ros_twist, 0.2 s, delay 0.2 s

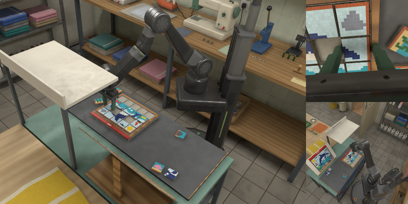R 566 203 41, 0 0 -100, 78 -63 0, 56. Base. Camera 359 1421 1081, -2 -77 -63, -100 -2 6

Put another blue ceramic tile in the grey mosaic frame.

twist: {linear: {x: 0.022, y: -0.021, z: 0.063}, angular: {x: 0.01, y: -0.03, z: 0.35}}
gripper: {position: 0.056}
cmd_vel: {linear: {x: 0.000, y: 0.000}, angular: {z: 0.00}}
